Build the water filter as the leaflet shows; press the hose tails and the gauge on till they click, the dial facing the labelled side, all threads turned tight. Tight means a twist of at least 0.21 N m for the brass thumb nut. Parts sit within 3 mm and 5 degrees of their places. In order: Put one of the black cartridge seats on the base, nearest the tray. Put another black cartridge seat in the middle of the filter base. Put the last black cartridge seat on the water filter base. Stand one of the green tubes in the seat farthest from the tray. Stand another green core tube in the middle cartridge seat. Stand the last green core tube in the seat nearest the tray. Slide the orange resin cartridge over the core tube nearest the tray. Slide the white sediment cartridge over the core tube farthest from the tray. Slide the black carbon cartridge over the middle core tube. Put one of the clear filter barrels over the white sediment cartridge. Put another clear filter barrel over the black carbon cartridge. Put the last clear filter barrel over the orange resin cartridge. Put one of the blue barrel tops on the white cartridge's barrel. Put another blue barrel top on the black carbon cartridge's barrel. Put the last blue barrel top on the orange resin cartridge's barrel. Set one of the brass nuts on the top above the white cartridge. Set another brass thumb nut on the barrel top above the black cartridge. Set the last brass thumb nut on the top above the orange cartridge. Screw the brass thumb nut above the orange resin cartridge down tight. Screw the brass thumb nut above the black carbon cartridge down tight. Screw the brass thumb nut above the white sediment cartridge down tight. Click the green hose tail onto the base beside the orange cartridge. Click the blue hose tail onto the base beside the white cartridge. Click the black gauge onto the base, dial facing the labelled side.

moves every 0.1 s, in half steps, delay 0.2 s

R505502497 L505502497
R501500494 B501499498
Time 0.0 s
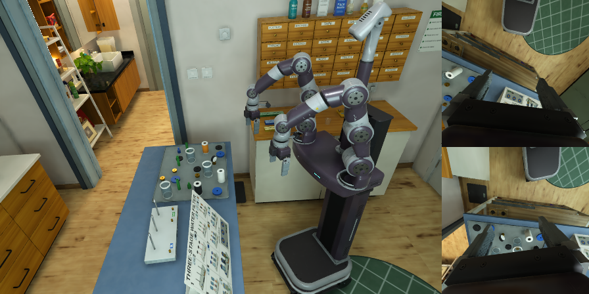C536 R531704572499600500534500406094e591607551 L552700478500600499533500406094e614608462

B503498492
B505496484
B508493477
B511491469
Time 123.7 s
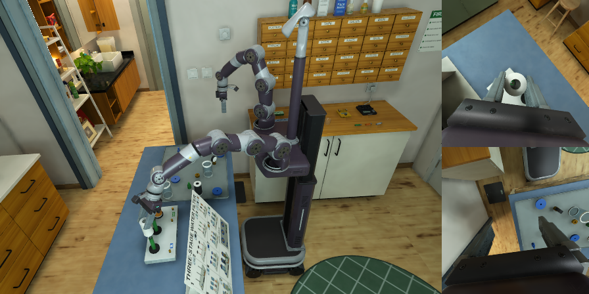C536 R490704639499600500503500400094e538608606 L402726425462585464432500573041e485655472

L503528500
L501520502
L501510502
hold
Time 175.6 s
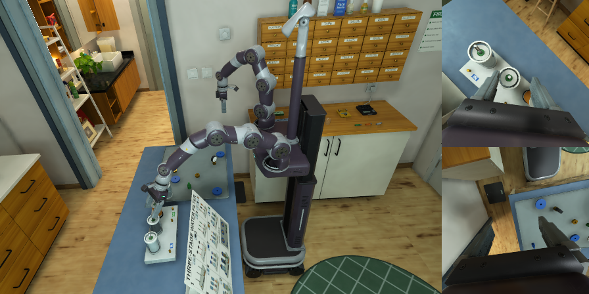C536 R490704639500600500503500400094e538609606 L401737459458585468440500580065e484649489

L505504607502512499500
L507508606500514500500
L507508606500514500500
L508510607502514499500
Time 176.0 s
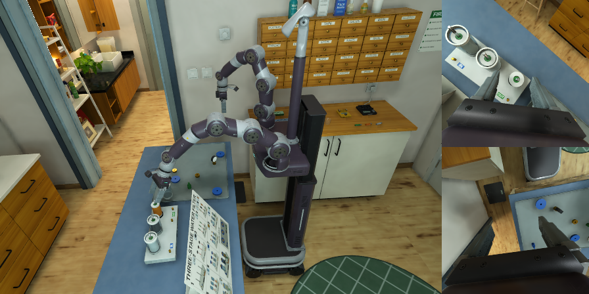C536 R490704640500600500503500400094e538609606 L401736481455585472448500585065e485647500

L506506604502514499500
L505506597500512500500
L505514580501510502500
L505528558503508500500
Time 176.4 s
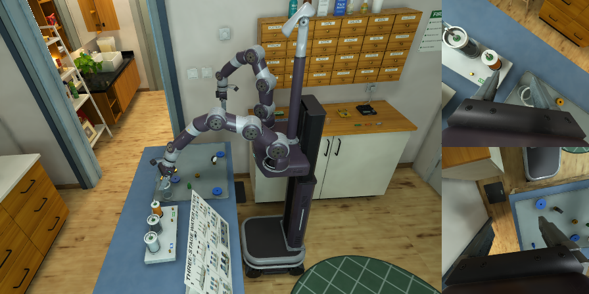C536 R490704640500600500503500400094e538609606 L402738504453585477456501590065e485647511

L503534535
L502534516
L502524503500502500500
hold
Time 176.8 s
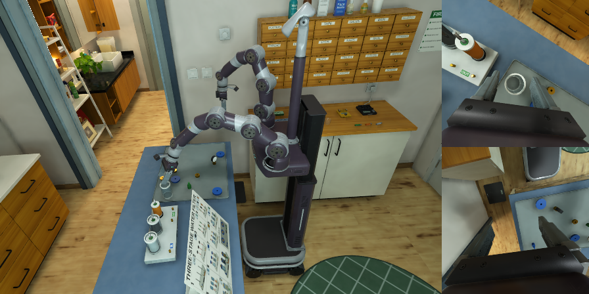C536 R490705640499600500503500400094e538609606 L402744515452585479460500592065e484652516

hold
hold
hold
hold
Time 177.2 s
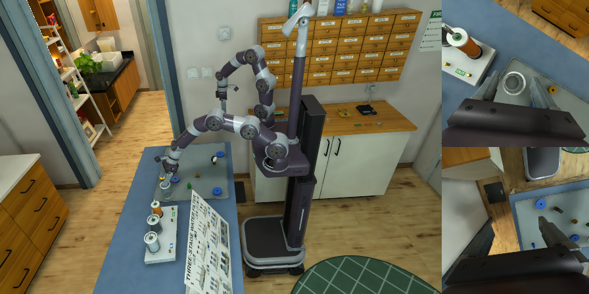C536 R490704640499600500503500400094e538609606 L403747515452585479461500592065e484653516

hold
hold
hold
L502498496
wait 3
L502514499
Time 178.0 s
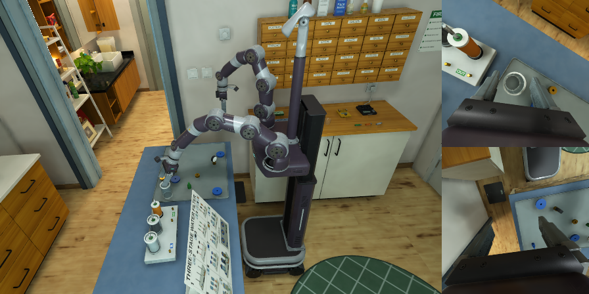C536 R490704640499600500503500400094e538609606 L403747515452585479461500592065e484653516

L502530499
L502540499
L502540499
L502532499
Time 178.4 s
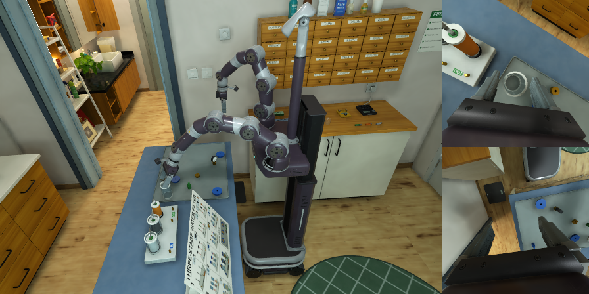C536 R490704640499600500503500400094e538609606 L403752515452585479461501592065e482657516

L503524500
L503512500
hold
hold
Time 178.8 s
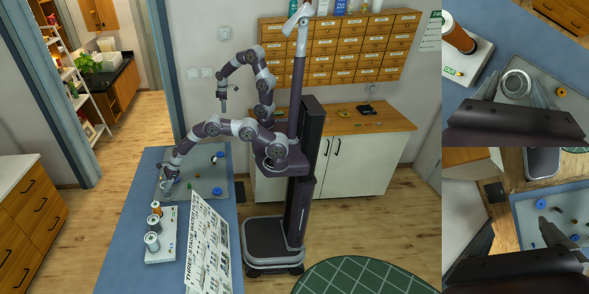C536 R490704640499600500503500400094e538609606 L403758515452585479461501592065e481662517

L502498499501500502494
hold
L502498496500500500494
hold
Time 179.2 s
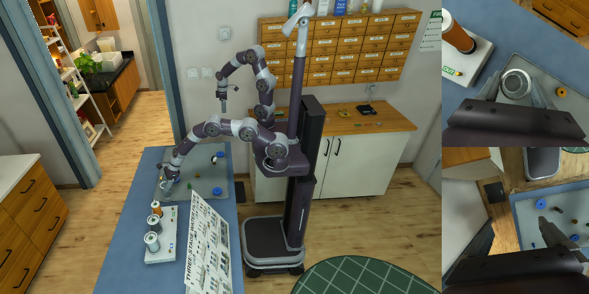C536 R490704640499600500503500400094e538609606 L402758515452585480461500592059e481661517

L502498499500500500494
hold
hold
hold
L503472498
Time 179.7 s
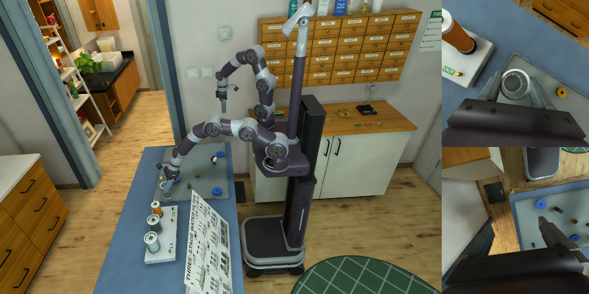C536 R490704640499600500503500400094e538609606 L402758515452585479461500592056e481662517

L503442493
L502420482500498500500
L501410467500496500500
L498410450500494500500
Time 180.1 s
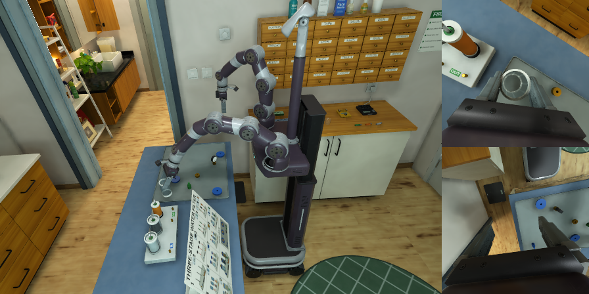C536 R490705640500600500503500400094e538609606 L402748514451585479461500592056e483654515

L495420435499494498500
L493428421500492497500
L493434414500490500500
L492438413500490500500
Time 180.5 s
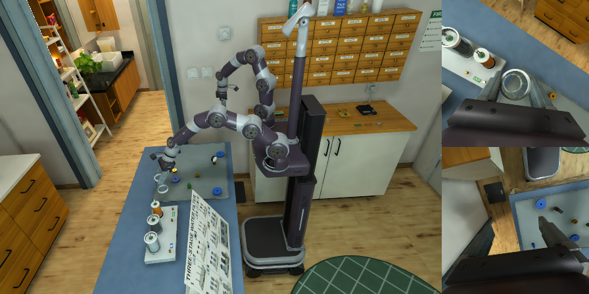C536 R490704640499600500503500400094e538609606 L401731501453585477457500590056e487644508

L494440416500492500500
L494448426500492500500
L495460437498494501500
L496482454498496501500
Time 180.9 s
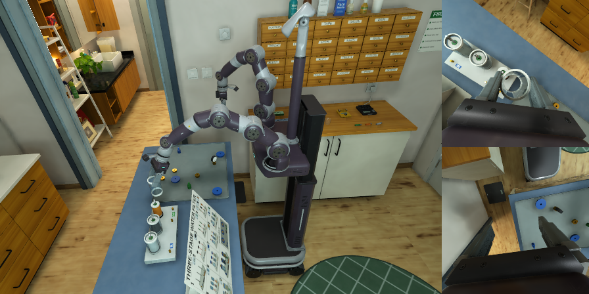C536 R490704640499600500503500400094e538609606 L399718483455585475451500587056e488639499

L498498470498496501500
L500514483
L501520492
L503514498
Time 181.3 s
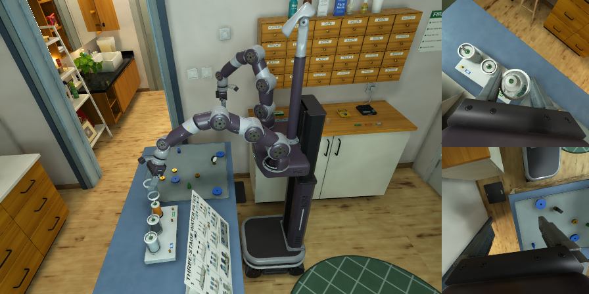C536 R490704639499600500503500400094e538609606 L398718476455585473449500586056e488641496

hold
hold
hold
hold
hold
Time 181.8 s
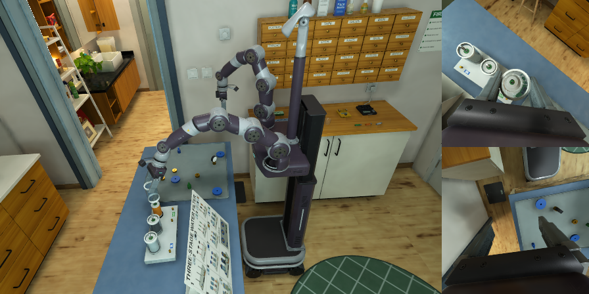C536 R490704640500600500503500400094e538609606 L398720476455585473449500586056e487641496

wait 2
L500518500
L497540500
L499552498
L500552500
L502552499
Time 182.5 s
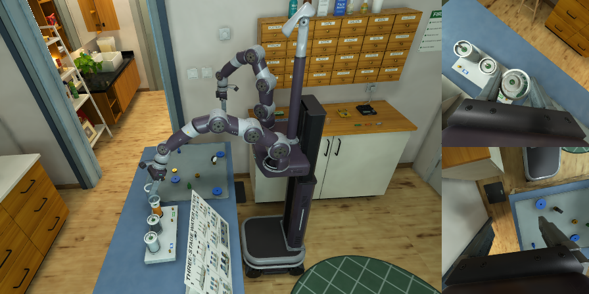C536 R490704640499600500503500400094e538609606 L397726476455585473449501586056e485646496

L503554500
L503554500
L503552500
L502544499
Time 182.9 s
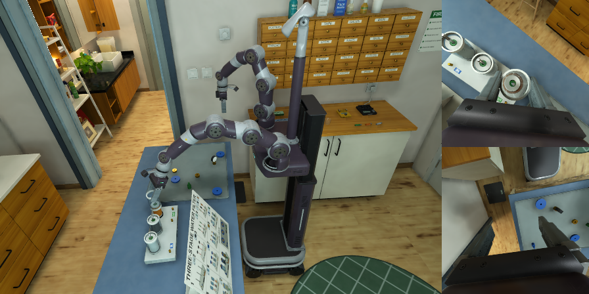C536 R490704640499600500503500400094e538609606 L397738476455585473449501586056e482652496

L502534499
L503518500
hold
hold
